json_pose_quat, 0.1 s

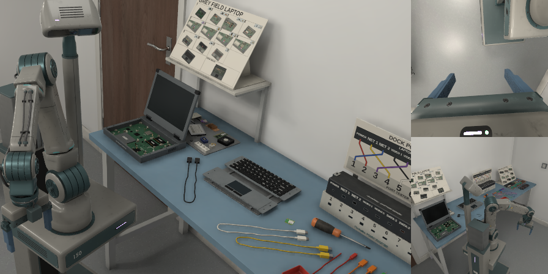R 223 -257 135, -1 0 -100, 0 100 0, 105. Base. Camera 1124 -801 1013, -49 73 -48, 80 59 8
{"arm": {"position": [0.223, -0.257, 0.135], "rotation": [0.003, 0.000, -1.000, -0.002], "gripper": 0.105}, "base": [0.000, 0.000, 0.000]}

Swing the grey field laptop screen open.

{"arm": {"position": [0.226, -0.219, 0.139], "rotation": [0.028, -0.004, -1.000, -0.008], "gripper": 0.065}}
